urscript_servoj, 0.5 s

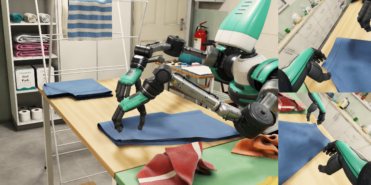R joints 125 16 -98 72 100 -54 16, 655 67 76, -4 5 -100, 75 67 1, 48, tips 15 15 124, 21 78 125, 4 78 125, -13 79 121, -28 81 109. L joints 87 44 -39 76 63 -82 5, 699 289 63, -3 -5 -100, -97 25 2, 49, tips 15 -15 124, 21 -79 125, 4 -80 125, -12 -80 122, -27 -82 109. Torso joints 103. Base. Camera 870 1243 478, -19 -94 -29, -98 19 3
servoj([2.1826, 0.2846, -1.7177, 1.2547, 1.7389, -0.9423, 0.2807]) # right
rq_move(128) # right
set_thumb([0.015, 0.015, 0.124]) # right
set_index([0.021, 0.078, 0.125]) # right
set_middle([0.004, 0.078, 0.125]) # right
set_ring([-0.013, 0.079, 0.121]) # right
set_little([-0.028, 0.081, 0.109]) # right
servoj([1.5164, 0.7615, -0.6825, 1.3349, 1.1063, -1.4329, 0.0946]) # left
rq_move(124) # left
set_thumb([0.015, -0.015, 0.124]) # left
set_index([0.021, -0.079, 0.125]) # left
set_middle([0.004, -0.080, 0.125]) # left
set_ring([-0.012, -0.080, 0.122]) # left
set_little([-0.027, -0.082, 0.109]) # left
set_torso([0.103])
set_base([0.000, 0.000, 0.0000])

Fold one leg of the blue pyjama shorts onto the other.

servoj([2.1733, 0.1751, -1.7373, 1.1057, 1.7318, -0.9346, 0.3371]) # right
rq_move(129) # right
set_thumb([0.015, 0.016, 0.124]) # right
set_middle([0.004, 0.077, 0.125]) # right
set_ring([-0.013, 0.078, 0.121]) # right
servoj([1.4979, 0.7554, -0.6965, 1.4066, 0.9869, -1.4225, 0.3475]) # left
rq_move(125) # left
set_index([0.021, -0.077, 0.125]) # left
set_middle([0.004, -0.079, 0.125]) # left
set_ring([-0.012, -0.079, 0.122]) # left
set_base([0.000, 0.000, 0.0003])
